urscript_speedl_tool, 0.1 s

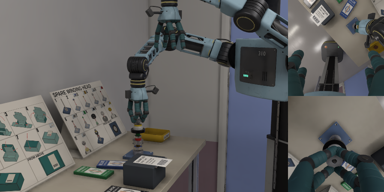R -25 341 1436, 0 100 0, 45 0 -90, 0, tips 20 -3 129, 19 3 130, -19 2 129, -19 -9 129. L 90 40 1332, 0 100 0, -43 0 90, 112, tips 19 66 131, 19 -66 131, -19 -66 131, -19 66 131. Base. Camera 498, 0 17 99, 100 1 0

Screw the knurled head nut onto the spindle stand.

speedl(in_tool([-0.006, -0.001, 0.001, 0.01, 0.00, 1.12]), a=5) # right
rq_move(255) # right
set_thumb([0.000, 0.000, 0.000]) # right
set_index([0.000, 0.000, 0.000]) # right
set_middle([0.000, 0.000, 0.000]) # right
set_ring([0.000, 0.000, 0.000]) # right
speedl(in_tool([0.000, 0.000, 0.000, 0.00, 0.00, 0.00]), a=5) # left
rq_move(0) # left
set_thumb([0.000, 0.000, 0.000]) # left
set_index([0.000, 0.000, 0.000]) # left
set_middle([0.000, 0.000, 0.000]) # left
set_ring([0.000, 0.000, 0.000]) # left
set_base([0.000, 0.000, 0.00])
